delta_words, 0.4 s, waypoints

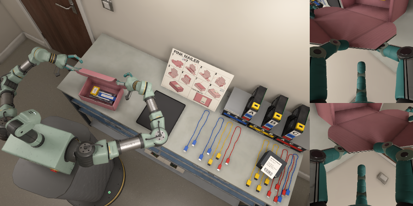R -204 1290 736, -62 58 53, -37 -81 45, 51, tips 0 -33 147, 30 16 147, -28 17 146. L -495 1289 842, 81 58 1, -58 81 -10, 51, tips 0 33 147, 30 -17 146, -28 -16 146. Base. Camera 1492, 0 91 41, 100 0 0

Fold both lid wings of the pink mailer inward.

R left 13 down 9 near 14 tipnear 16 cw 11 tipleft 13 close 1t500500500i497500499m500500500 L right 1 down 9 near 18 tipnear 21 ccw 12 close 1t500500500i498501501m500500500 B500500500
